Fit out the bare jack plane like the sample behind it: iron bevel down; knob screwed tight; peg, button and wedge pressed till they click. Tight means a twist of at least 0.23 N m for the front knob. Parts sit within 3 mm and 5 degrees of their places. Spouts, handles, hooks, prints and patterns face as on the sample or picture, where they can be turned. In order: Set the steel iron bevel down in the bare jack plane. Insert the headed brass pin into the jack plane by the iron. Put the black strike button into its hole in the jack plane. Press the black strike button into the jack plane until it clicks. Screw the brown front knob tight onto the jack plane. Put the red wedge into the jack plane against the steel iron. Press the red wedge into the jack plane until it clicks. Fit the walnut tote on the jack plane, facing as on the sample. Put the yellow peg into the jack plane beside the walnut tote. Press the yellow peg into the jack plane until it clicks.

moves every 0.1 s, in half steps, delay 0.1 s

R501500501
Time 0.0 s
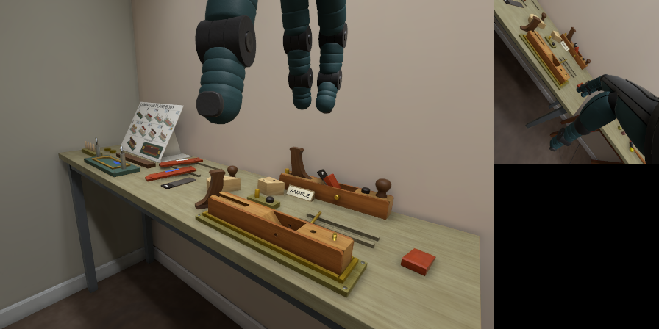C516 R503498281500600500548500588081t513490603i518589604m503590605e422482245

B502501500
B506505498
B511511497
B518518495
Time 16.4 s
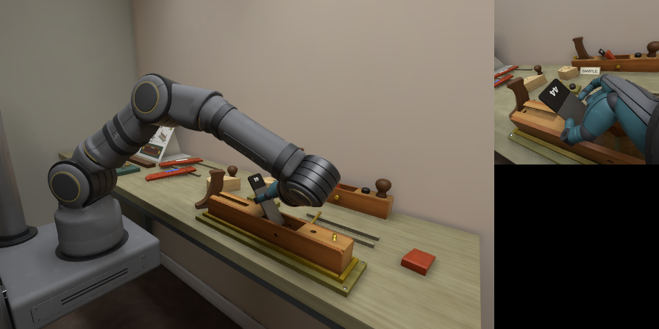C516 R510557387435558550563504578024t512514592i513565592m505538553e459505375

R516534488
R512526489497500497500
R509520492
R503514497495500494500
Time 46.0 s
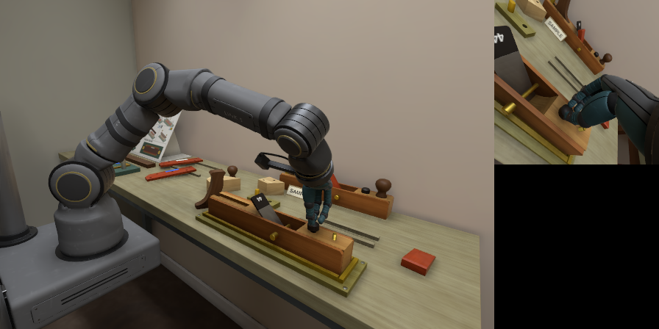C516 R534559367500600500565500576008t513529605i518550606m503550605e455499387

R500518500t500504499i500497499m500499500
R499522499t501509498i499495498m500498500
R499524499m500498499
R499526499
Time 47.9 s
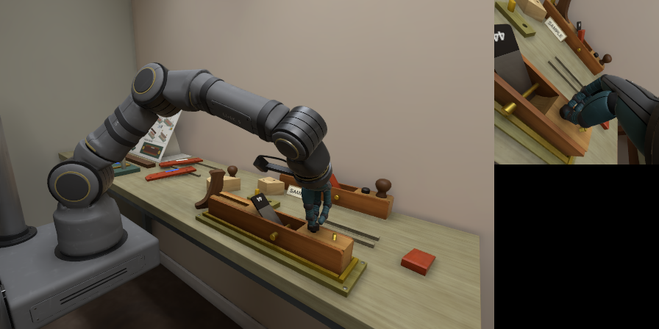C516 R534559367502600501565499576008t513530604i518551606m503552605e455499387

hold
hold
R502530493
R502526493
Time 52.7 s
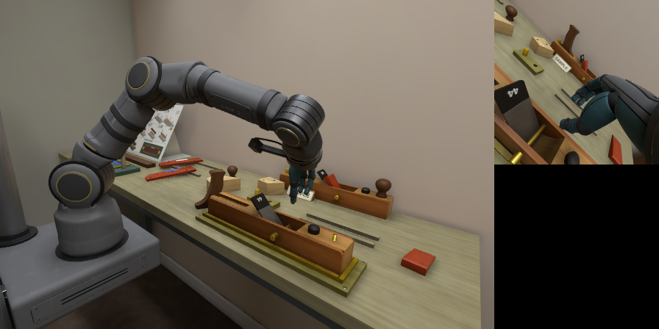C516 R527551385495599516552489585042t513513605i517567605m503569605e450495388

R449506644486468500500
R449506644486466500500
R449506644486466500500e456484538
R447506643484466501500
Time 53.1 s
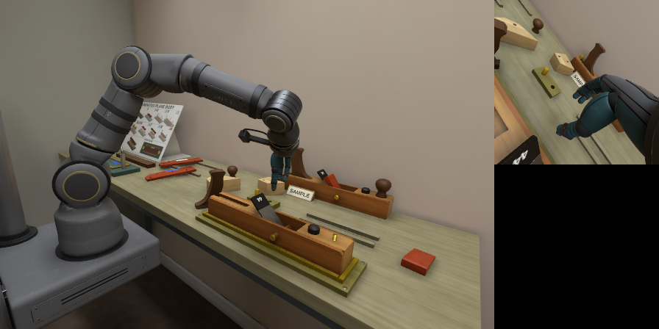C516 R519552407493600506536496593052t513507605i517571606m503572605e441490395

R449508644484468501500
R447508643486468500500
R449508644486468500500
R447508643486468497500
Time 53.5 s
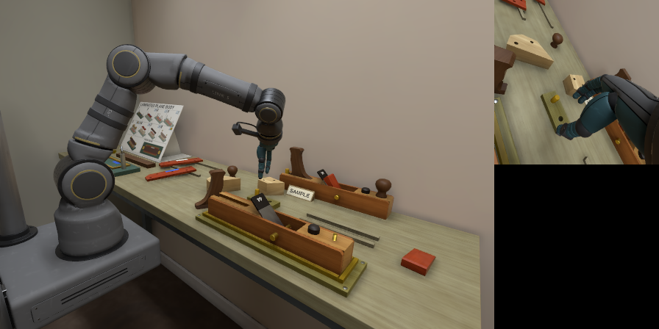C516 R510554430493600496518505598052t513507605i517571606m503572605e436489401

R447512646486468497500
R447514643486468497500
R447516643486468497500
R447516643487466495500
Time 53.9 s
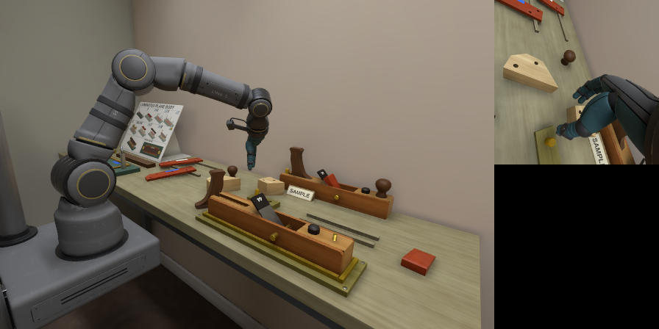C516 R501555453496599487500513599052t513507605i517571606m503572605e434490408

R447518643487466495500e502542572
R446520641489468494500
R448522637489470494500
R451522629489470494500
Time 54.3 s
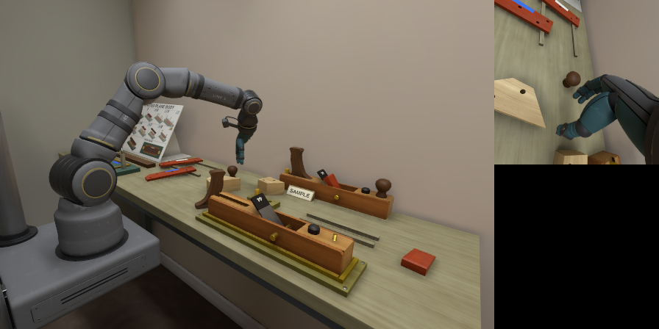C516 R493558476502598479482521596052t513507605i517571606m503572605e435496419

R463518604492476494500
R471514577493482496500
R483508543497490497500
hold
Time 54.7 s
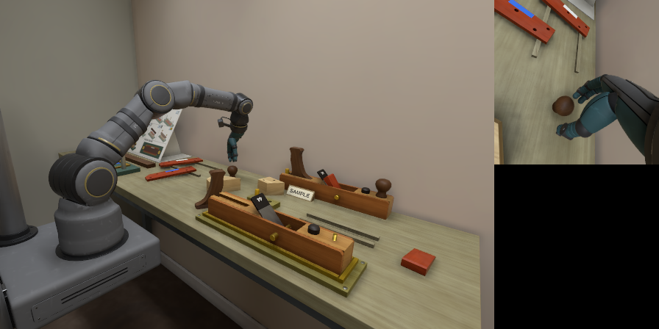C516 R486561494508596474470527591052t513507605i517571606m503572605e437506429

hold
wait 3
R501498499
R503498497
hold
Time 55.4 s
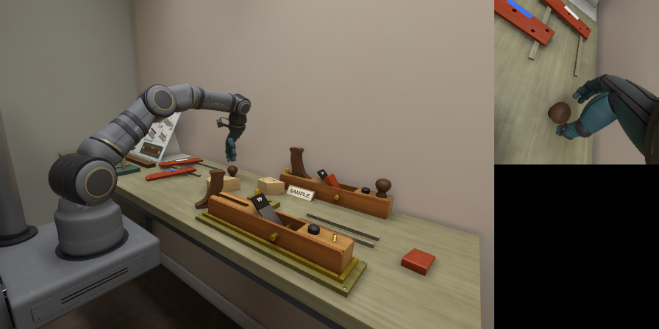C516 R485562496509596474468528590052t513507605i517571606m503572605e437508430

hold
R501498499
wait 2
R501516499
R501532499
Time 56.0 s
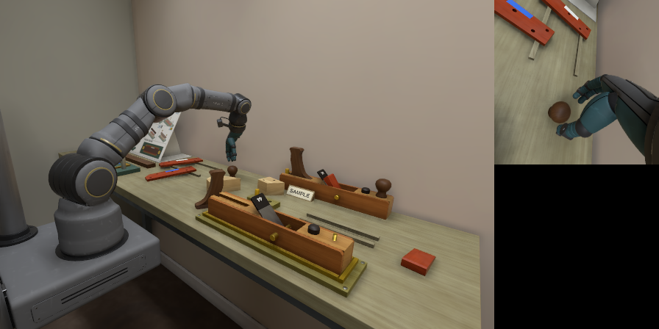C516 R485561496509596474468528590052t513507605i517571606m503572605e437508430

R500550497
R500554500t500503500i500498500m500497500
R499548499t500505500i500496500m500495500
R500536500t500505500m500495500
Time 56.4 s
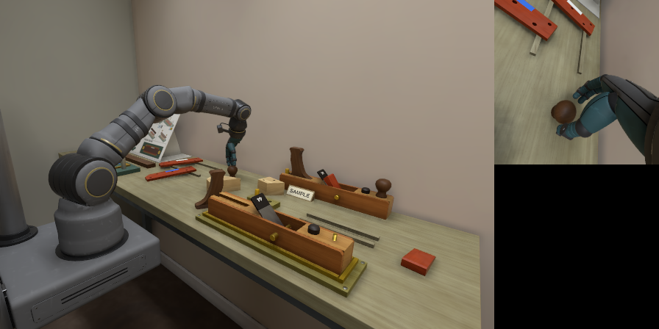C516 R485568496509596474468528590051t513507605i517571606m503571605e437508431

Rt500505500i500496500m500495500
R501508499t500504500i500495500m500495500
Rt500504500i500495500m500495500
Rt500504500i500495500m500494500
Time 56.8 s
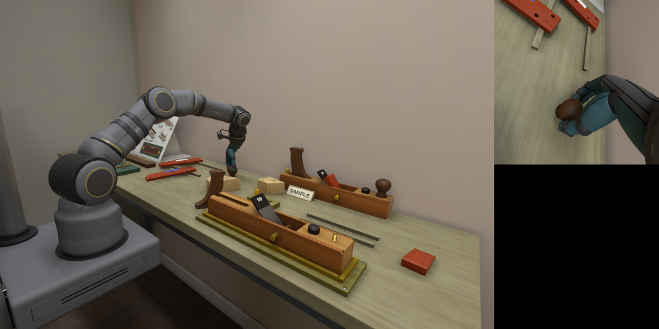C516 R485572496509596474468528590040t513513605i517566606m503565606e437509431

Rt500499500i500494500m500499500
Rt500504499i500497499m500499499
Rt500512498i500494499m500497499
Rt501518497i500492498m500495498
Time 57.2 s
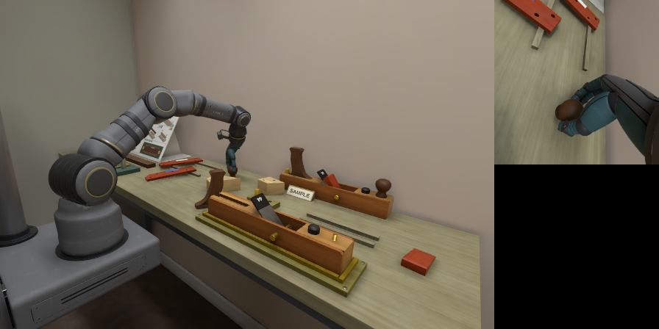C516 R485572496509596474468528590038t513512605i517562606m503562606e437509431

R500490500t501513498i500493499m500496499
R500472500t501513498i500492499m500494499
R499452493500496500500
R498438480500488500500
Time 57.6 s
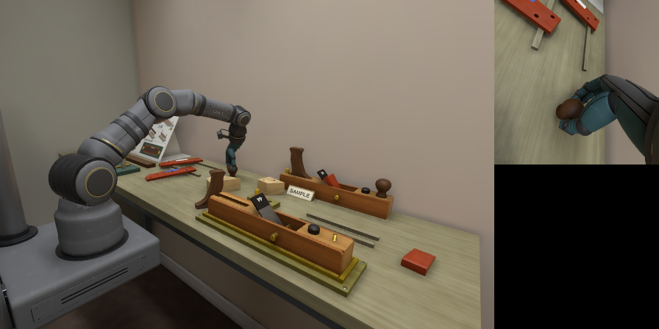C516 R485571496509596474468528590035t513515604i518562605m503562605e437509431

R494424462500476500500i499492498
R489408442500462500500
R485392423500450500500
R484380408500440500500t501515497i500491498m501494498e485452451
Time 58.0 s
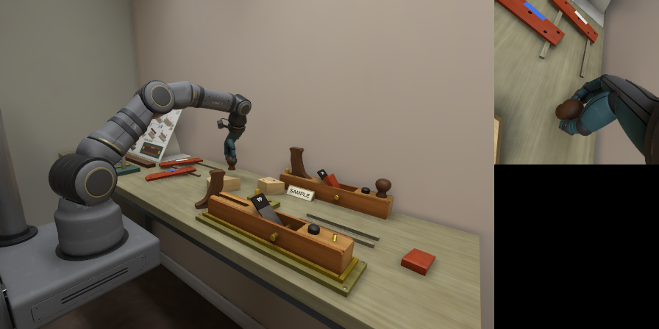C516 R484560492512596475459528587035t513515604i518562605m503562606e436504427

R481378395499432501500t501517497i500490498m501493498
R478384380499426501500t501519496i500489498
R476400366499422501500
R473424352499418501500
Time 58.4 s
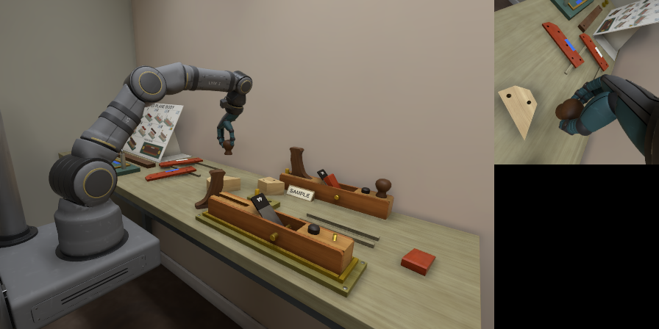C516 R482541476521596481431528567034t513515604i518561605m503562605e434496419

R472450342499414501500t501518496
R471472335499412501500
R471488332499412501500
R471496329499414501500
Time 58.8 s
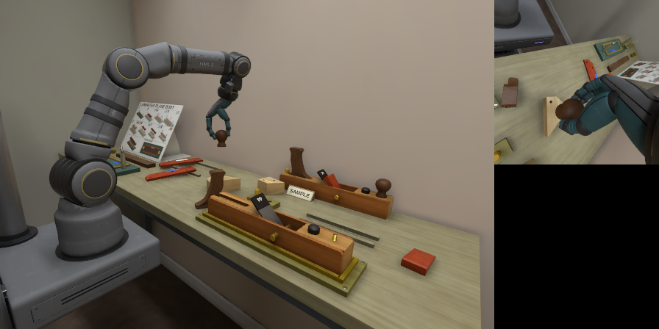C516 R478531452527596492409528529034t513515604i518561605m503562605e428487406

R473500336497416500500
R475502345497420500500
R479510372497432500500
R484522408497450500500
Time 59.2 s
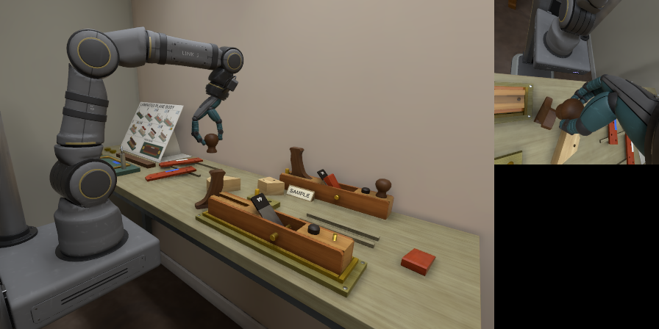C516 R473531424528596507406529480034t513515604i518561605m503562605e416482387

R491532437497464500500e486498447
R496538457499472501500e503502442
R497542467499476501500e515504440
R498544474499480501500e520508445
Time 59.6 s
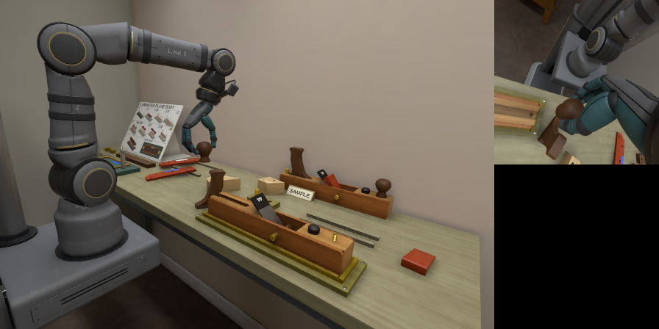C516 R471534414526596512412529462034t513515604i518561605m503562605e414481381

R499534484e514506465
Re509504480
R501506499500498500500
hold
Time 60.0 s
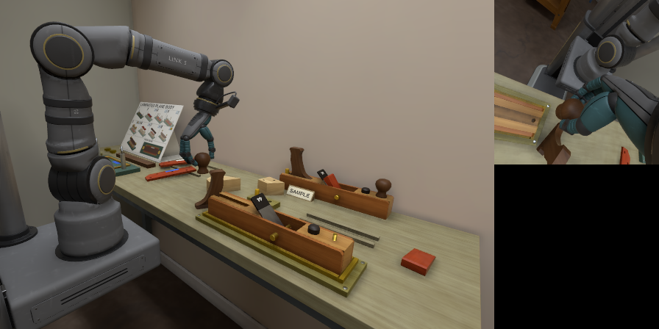C516 R471540410525596513416528454034t513515604i518561605m503562605e417482374

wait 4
R500500503
hold
hold
Rt502518496i499489497
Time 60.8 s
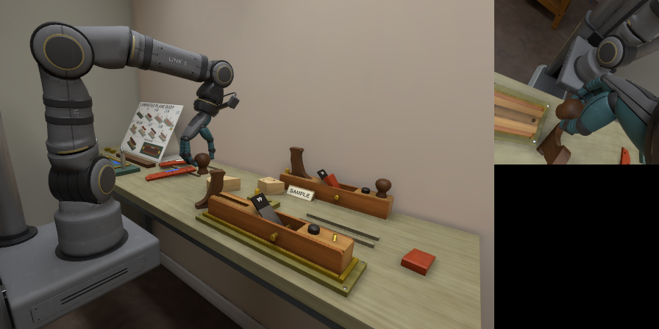C516 R471541411525596513416528454034t513515604i518561605m503562605e417482374

hold
hold
Rt501515497i499491498 B500497500
Rt501513498i499492499m500495499 B499490500
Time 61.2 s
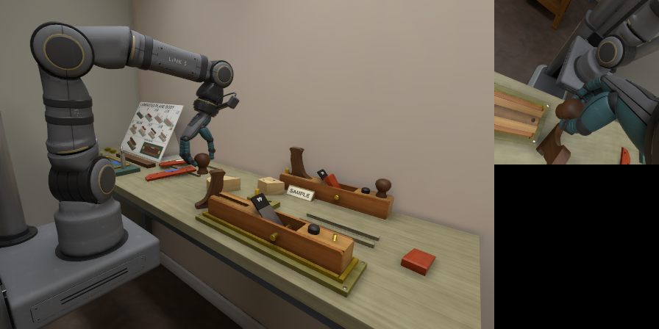C516 R471541411525596513416528454034t514515604i518561605m503562605e417482374

B497478500
B495466500
Rm501494498 B493455500
B492446500
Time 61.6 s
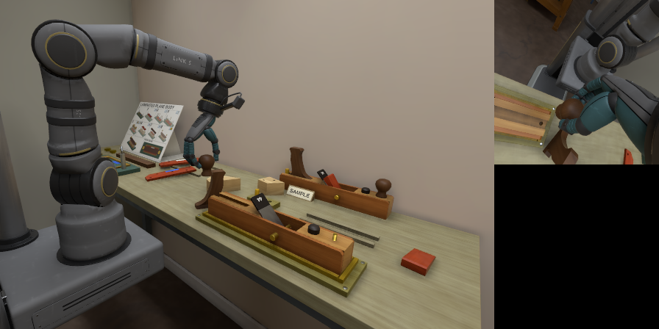C516 R477541404525596513416528454035t514515604i517562605m503562606e425482365

B491438500
B491433500
B490429500
B490428501
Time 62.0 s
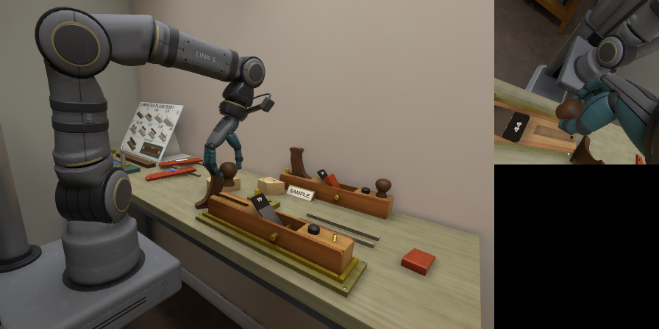C516 R491541387525596513416528454035t514514605i517562605m504562605e437482351

B490430501
B491434500
Rt499513498m500495499 B491439500
B492446500
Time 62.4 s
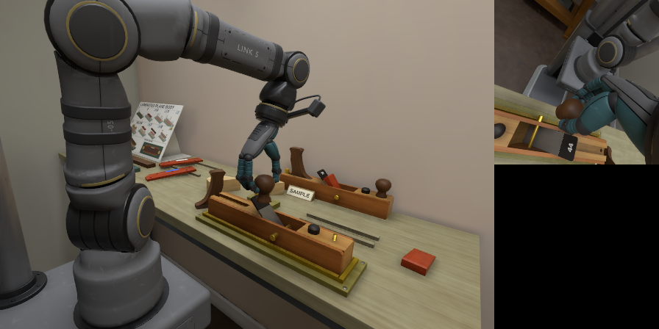C516 R510541366525596514416528454035t514514605i517562605m504562605e456482329

B493456500
B495467500
B497479500
B499490500
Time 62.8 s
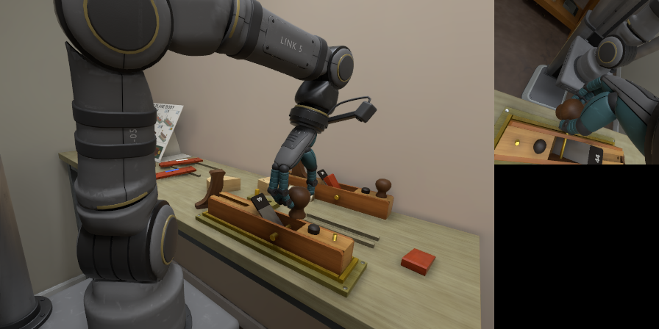C516 R523541352525596514416528454035t513514605i517562605m503562606e469482315

hold
hold
hold
hold
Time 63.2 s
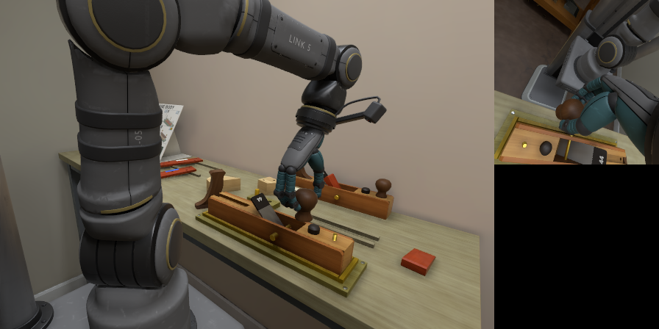C516 R524541350525596514416528454035t513514605i517562605m503562606e470482313

R518504508e514500512
R533508515e530500521
R550512524e546504528
R559514527e559508522
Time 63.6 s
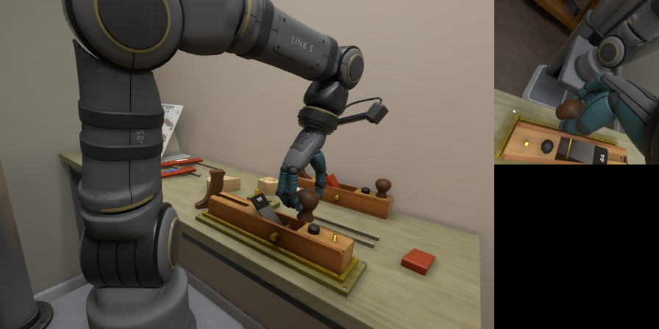C516 R526541351524596513416528454035t513514605i517562605m503562606e472482315

R561514527e578518501
R561518527500500500500t501514497m500494498e594530483
R563526529t501515497i500491498e600538480
R554536526t501516497e585538491
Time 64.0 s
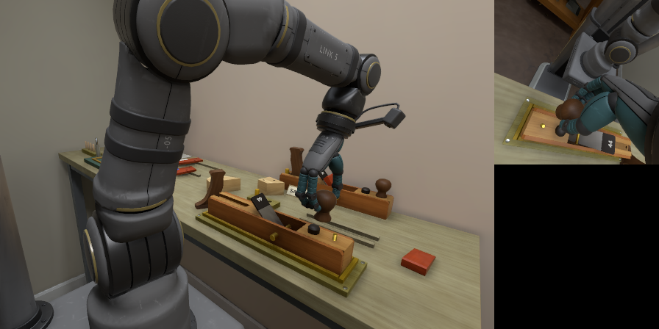C516 R535543355524596514416528454035t513514604i517562605m503562606e483485316

R536540518t501517497i500490498m501493498e557526496
R517536509t501518496i500489497e530514500
R504524504e510504499
R500512503500500500500
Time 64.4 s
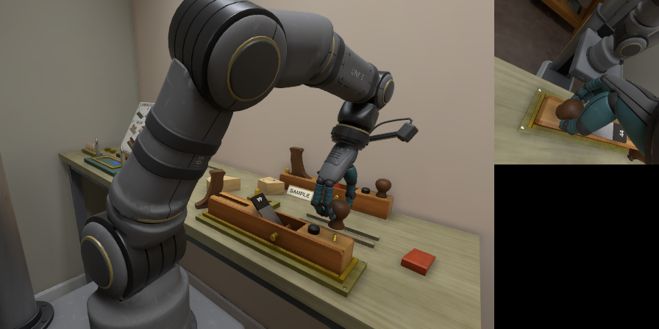C516 R542549358524596513416527454034t513515604i518561605m503562605e495490314

Rt501516497i499491498m500494498
R500500500t501513498i499493499
hold
Rm500495499
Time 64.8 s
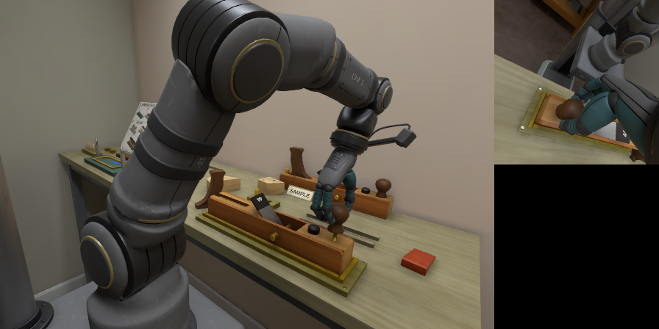C516 R542551359524596513416527454034t513515604i518561605m503562605e495490315

hold
hold
R503504500
R503510500
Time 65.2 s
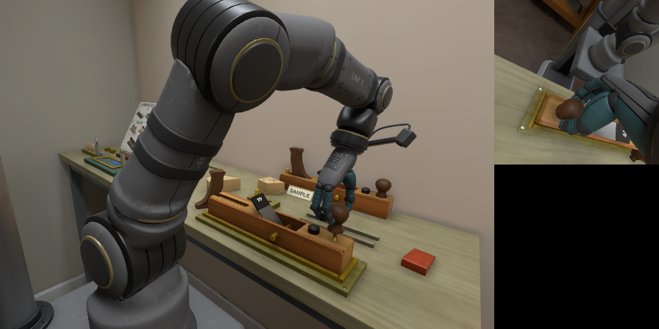C516 R542551359524596513416527454035t513515604i518562605m503562605e495490314

R503514500
R501514501
R501514501
R500512500
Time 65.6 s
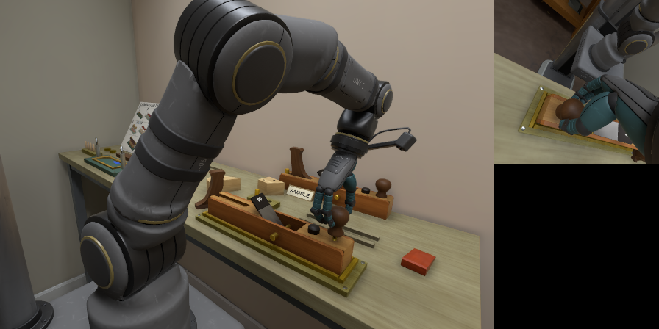C516 R542552359524596513416527454035t513515604i518562605m503562605e496490314

R500512500
R500510500
hold
hold
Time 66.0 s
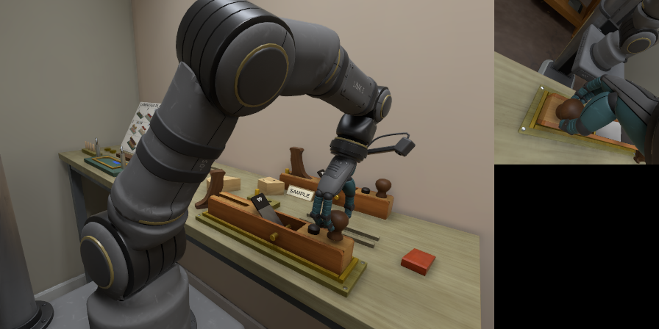C516 R542555359524596513416527454035t513515604i518562605m503562605e496491314

hold
R499502501500524500500
R497502503500552500500
R497502506500594500500e486492505
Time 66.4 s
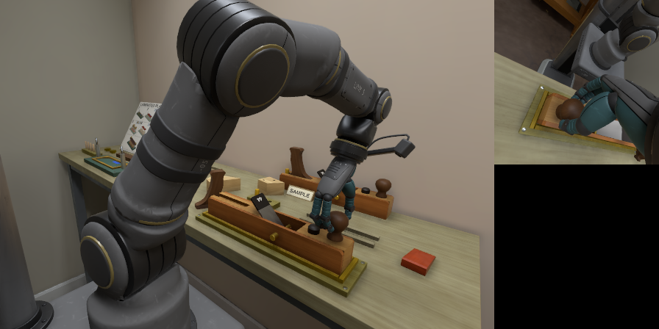C516 R542555359525596512413527458035t513514604i518561605m503562605e496491314

R498500507500626500500t500515497i500491498m501494498
R500500508500648500500t501517497i499491498
R500500508500656500500t501519496i499489498m500493498e451476513
R503500509500658500500
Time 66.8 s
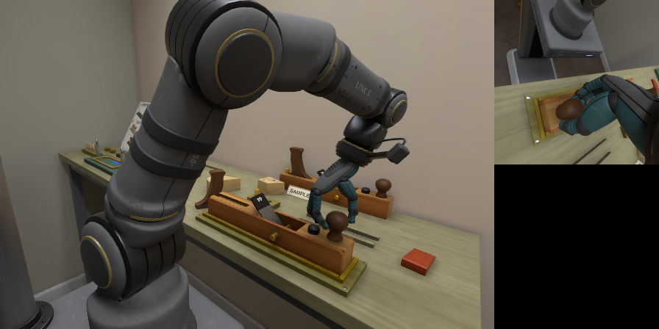C516 R542555359527596494406528521034t513514604i518561605m504561605e493489314

R504500510500658500500
R505500509501660501500
R508500506501660501500
R510500505500660500500
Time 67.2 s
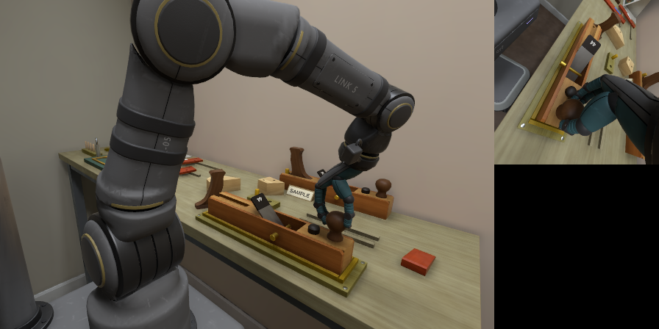C516 R542555360509596474467528590034t513514604i517561605m503561605e480483320

R510502502500658500500e407486585
R510502502500658500500e409496591
R510500499501658499500e415506591
R510500496501658499500e422516595
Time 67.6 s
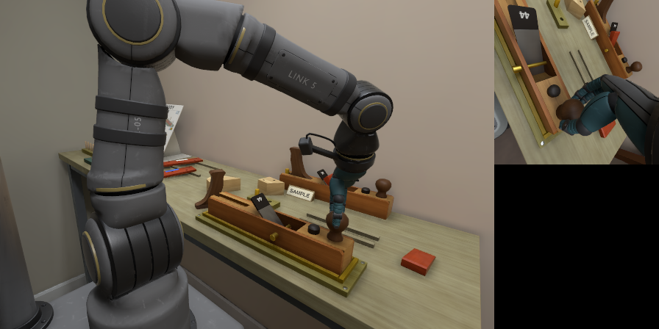C516 R542555360486596476549528583034t513514604i517561606m503561605e465482334

R509500495500658500500e430530607
R507500493500658500500e441546621
R506500492500658500500e453564634
R504500493500658500500e469580639
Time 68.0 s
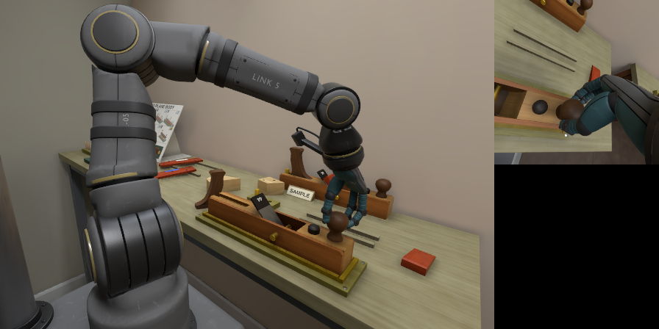C516 R543555360473596493593528526034t513514604i518561606m503561605e457485346

R503500492500660500500e489592634
R500500492500660500500e509596621
R500500492500660500500
R497500491499658501500
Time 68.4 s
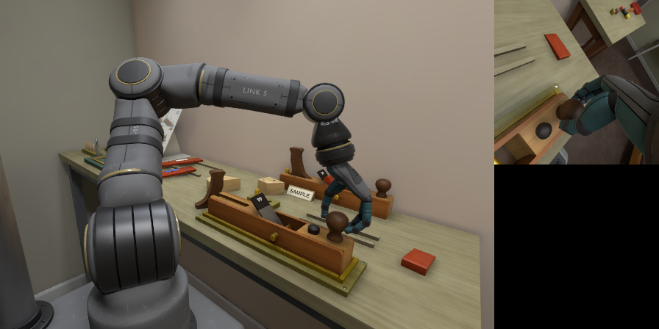C516 R543555360478596517578528445034t513515604i518561606m503561605e453499368

R496500493499658501500
R495500494499660501500
R493500496500660500500
R493502498500660500500e572532515
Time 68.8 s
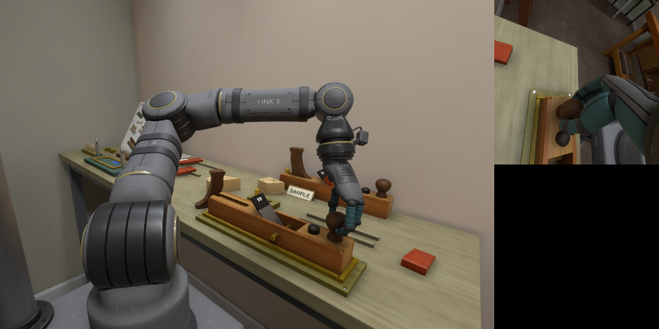C516 R543555359498596528507528404034t513514604i518561606m503561605e461512380

R492502500500658500500e564486486
R493502501500658500500e554446458
R493500504499654501500t501514498i500492498m501495499e547440453
R494500505500634500500t500505500i500497500m500498500
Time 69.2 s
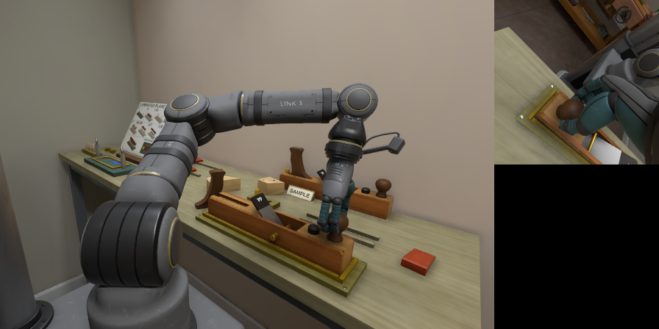C516 R543555359521596519430528434034t513514604i517561606m503561605e471513380

R497500506501606501500t500499500i500501500m500501500
R498500504501568501500t500499500i500502500m500501500
Rt500499500i500502500m500502500
Rt501498500i500503500m500503500
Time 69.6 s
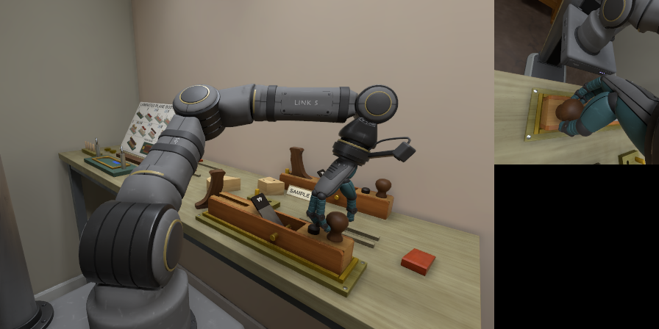C516 R542555359527596505405527482038t512512605i518563606m503562605e477509376

Rt501495500i499507500m500507500
R501500499i500507500
Rt500498500
Ri500502500
